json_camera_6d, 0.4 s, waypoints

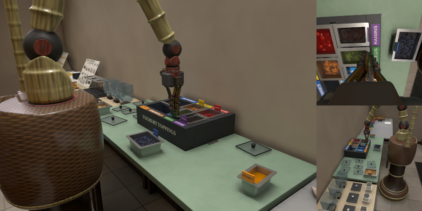R 72 23 1116, 4 95 30, -83 20 -52, 3. Base. Camera 491, -3 -96 -29
{"arm": {"position": [0.072, 0.023, 1.116], "rotation": [0.554, 0.229, -0.801, -0.831, 0.204, -0.517], "gripper": 0.003}, "base": [0.000, 0.000, 0.000]}

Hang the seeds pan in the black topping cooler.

{"arm": {"position": [0.072, 0.033, 1.119], "rotation": [0.554, 0.228, -0.801, -0.831, 0.210, -0.515], "gripper": 0.000}, "base": [0.000, 0.000, 0.000]}
